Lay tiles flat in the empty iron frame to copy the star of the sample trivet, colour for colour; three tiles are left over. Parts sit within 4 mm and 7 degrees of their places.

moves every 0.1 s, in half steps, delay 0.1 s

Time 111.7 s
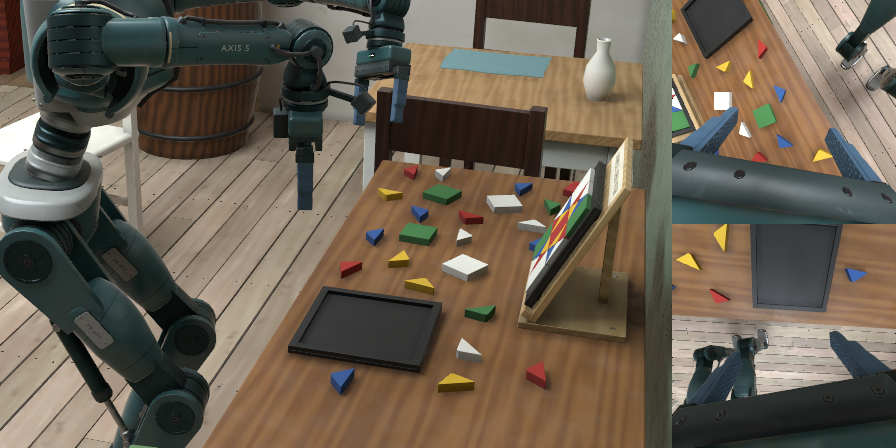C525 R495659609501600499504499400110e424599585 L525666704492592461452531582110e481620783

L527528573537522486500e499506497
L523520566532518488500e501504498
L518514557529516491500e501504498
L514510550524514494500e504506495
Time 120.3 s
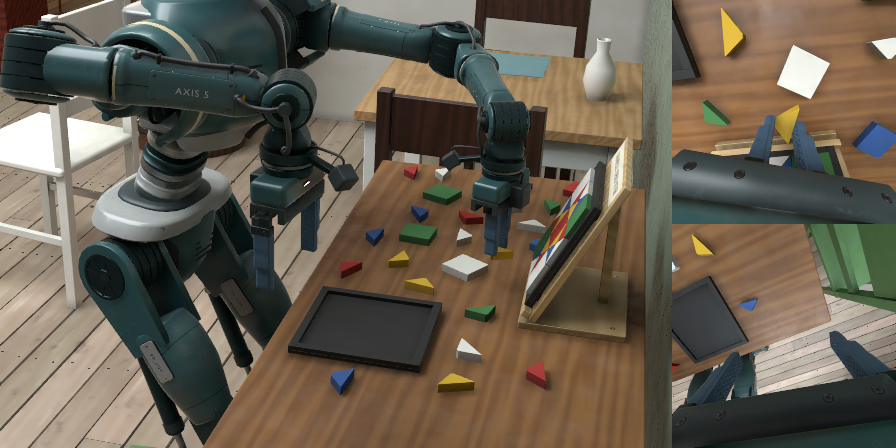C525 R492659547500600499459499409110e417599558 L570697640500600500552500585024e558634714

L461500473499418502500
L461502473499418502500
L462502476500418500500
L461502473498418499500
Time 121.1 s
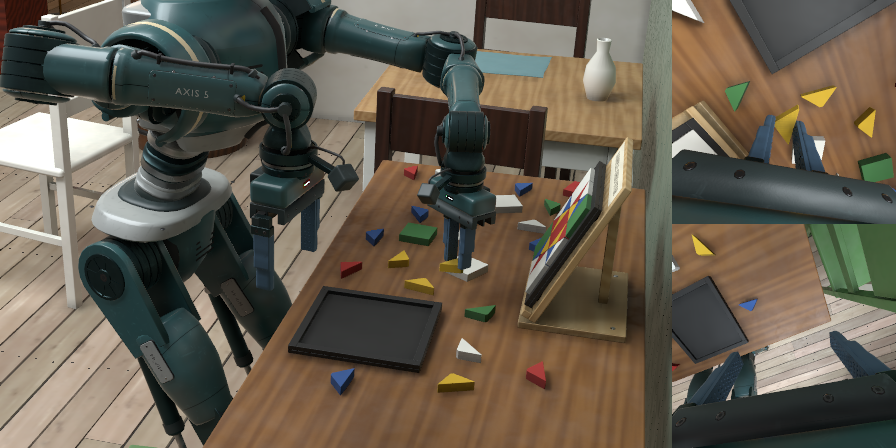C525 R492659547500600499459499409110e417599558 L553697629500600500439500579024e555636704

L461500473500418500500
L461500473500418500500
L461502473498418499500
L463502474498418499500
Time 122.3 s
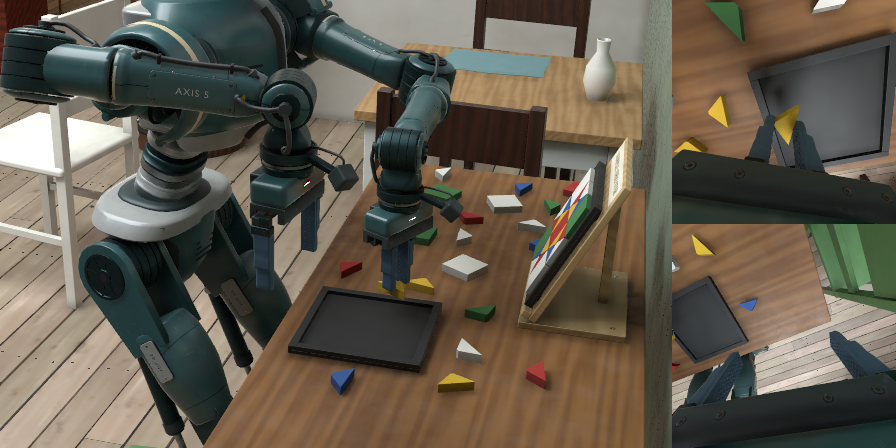C525 R492659547500600499459499409110e417599558 L528699612500600500439500421024e543641686

L476512485499450502500
L484514490499468502500
L493510495500484500500
hold
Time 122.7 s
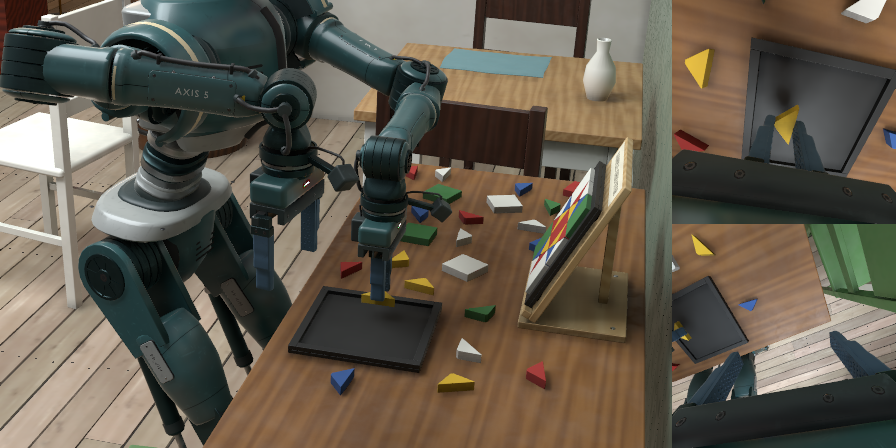C525 R492659547500600499459499409110e417599558 L523701609500600500473500404024e540643682

hold
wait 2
L499500502
L494502504501502503500
L492504505501502504500
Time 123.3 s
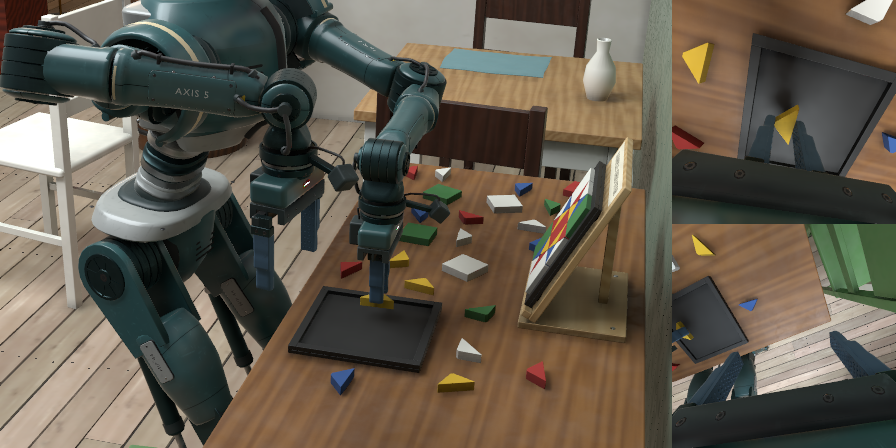C525 R492659547500600499459499409110e417599558 L522702609500600500475500403024e540643682

L494506504
L497508501
L500508500
L500510500
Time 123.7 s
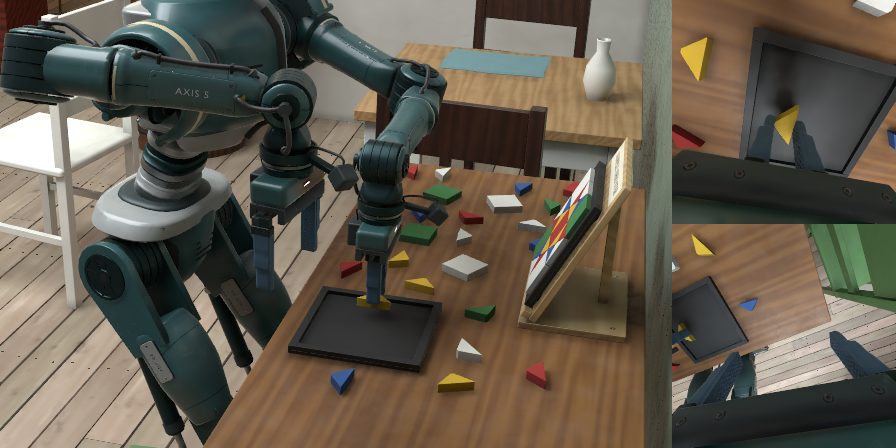C525 R492659547500600499459499409110e417599558 L521703610498600500475500403024e540644683

L500510500
L500508500
L500508500
L500508500
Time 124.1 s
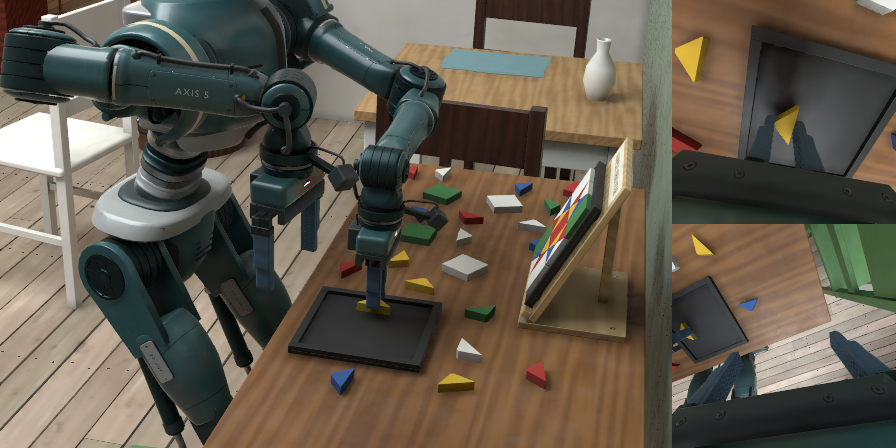C525 R492659547500600499459499409110e417599558 L521705610498600500475500403024e540645683

L500508500
L498508499
hold
L500502500
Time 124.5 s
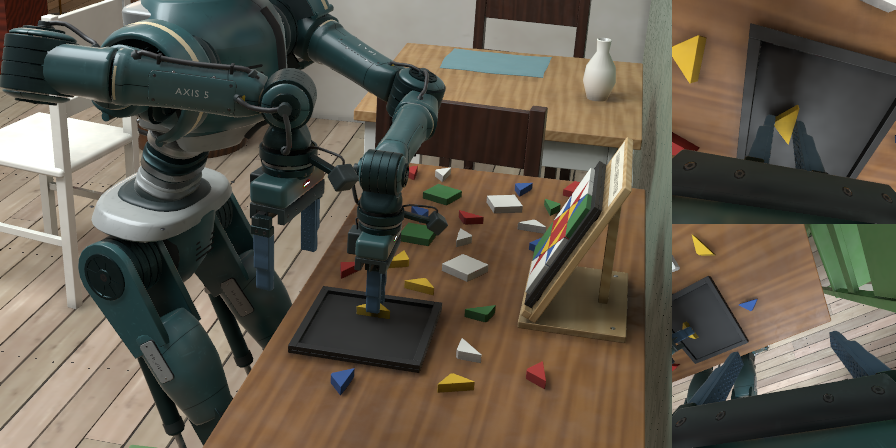C525 R492659547500600499459499409110e417599558 L521706610498600500474500403024e539646683

hold
hold
L500500500500500500510
L500500500500500500507
hold
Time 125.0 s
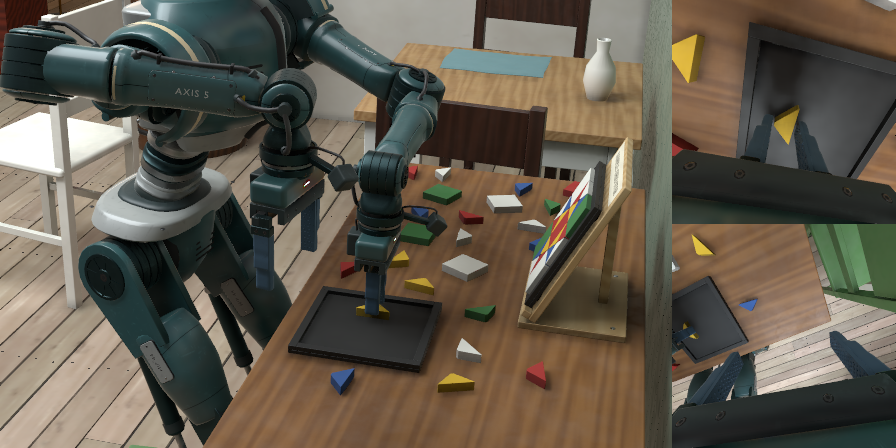C525 R492659547500600499459499409110e417599558 L521707610498600500474500403033e539646683

hold
L502490501501502498500
L503474503499502496500
L513464522499506497500
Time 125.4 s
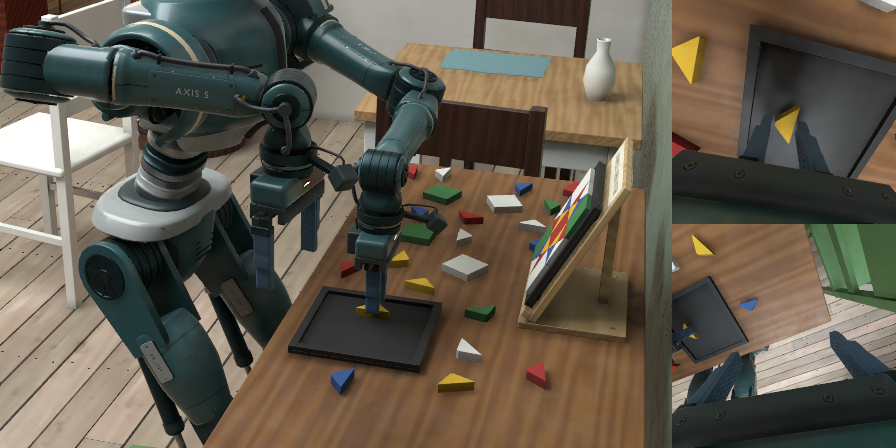C525 R492659547500600499459499409110e417599558 L522705610499600500474500404031e539646683

L533464555499516497500
L550474584500526500500
L558486598500530500500
L560496605502532501540
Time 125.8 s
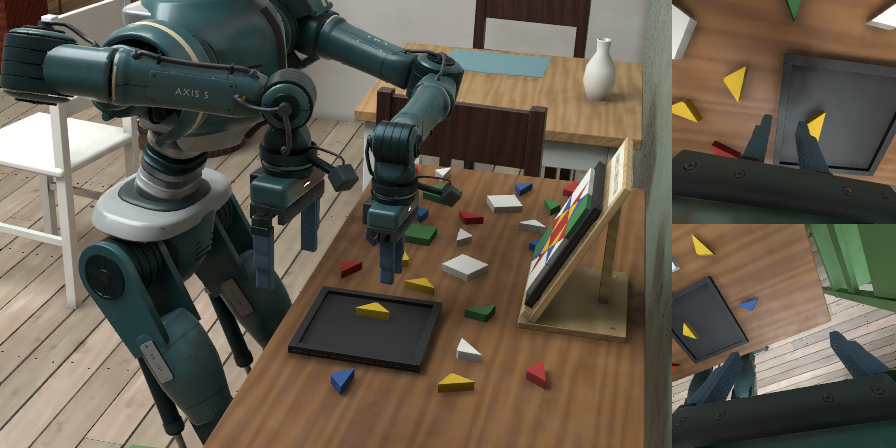C525 R492659547500600499459499409110e417599558 L529699623500600499461500408031e548642693

L562500605502532501540
L564502606502532501540
L564502606502532501533
L564500606502532501500
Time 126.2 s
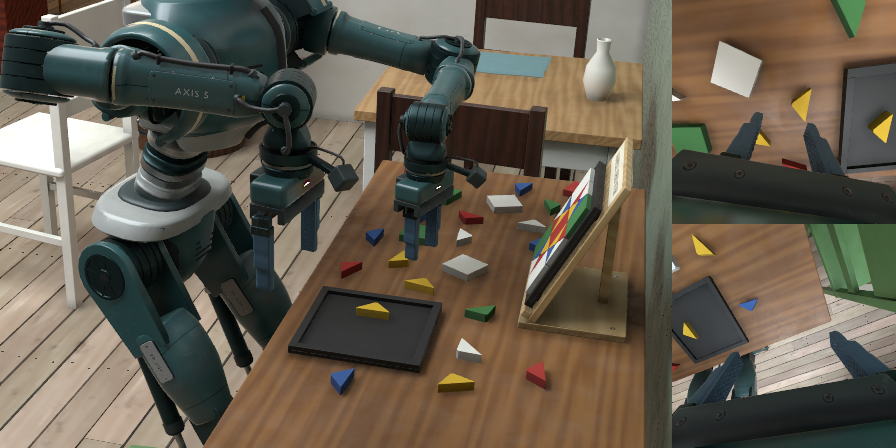C525 R492659547500600499459499409110e417599558 L543698645500600500440500420057e558641716

L561500607500532500500
L561500607500532500500
L562500605503532499500
L563500603503532499500
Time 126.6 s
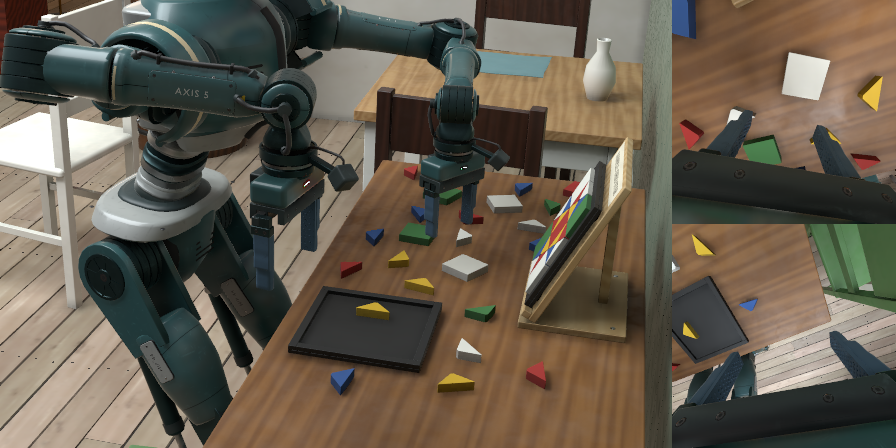C525 R492659547500600499459499409110e417599558 L556698668500600499423499436077e560639741

L562502605502532501500
L562500605502532501500
L562500605500532500500
L562500605501532498500
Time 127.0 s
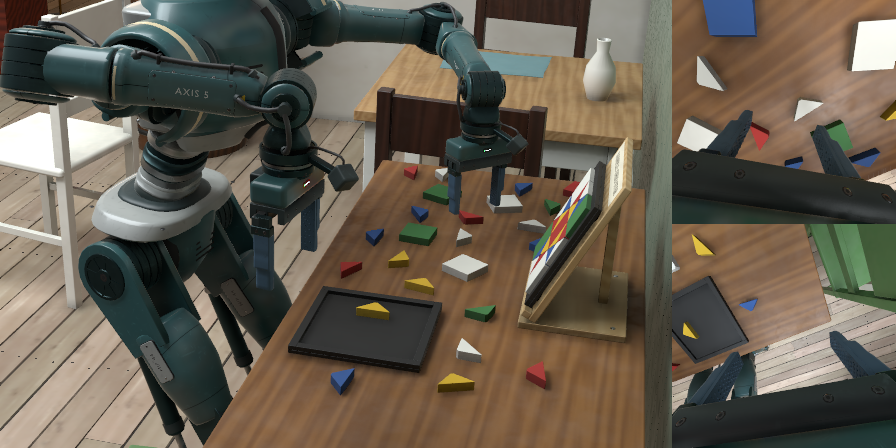C525 R492659547500600499459499409110e417599558 L569698690500600500410500456077e555636761

L562500605503532499500
L560504600502532501500
L555510594500530500500
L544518573500524500500
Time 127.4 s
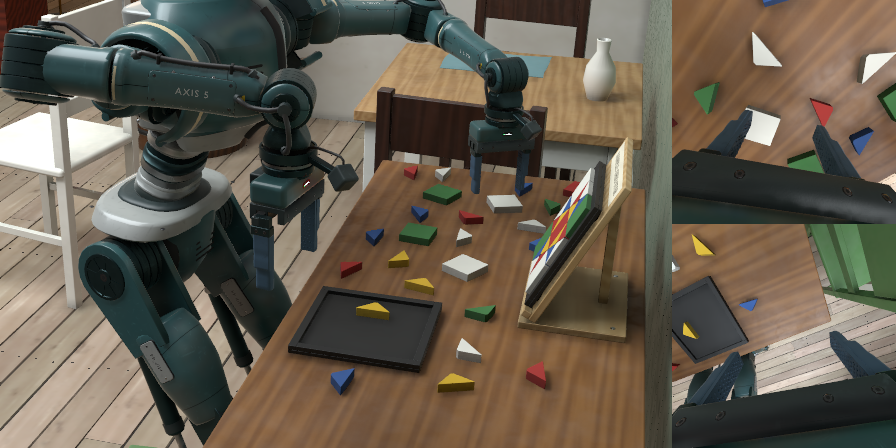C525 R492659547500600499459499409110e417599558 L582699712500600500402500478077e547634776

L527524544501514498500
L512522519
hold
hold
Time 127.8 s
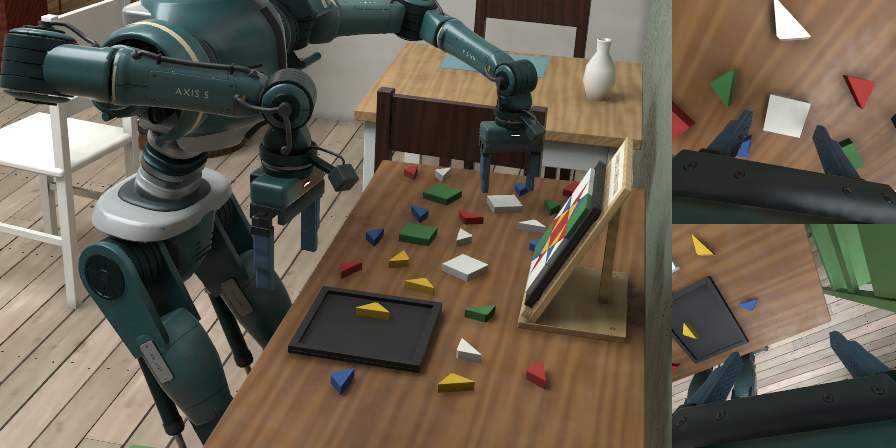C525 R492659547500600499459499409110e417599558 L587703721500600500401500487077e544635781

L500500500
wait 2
L498508499502502501492
L497516497501502503500
L497524497
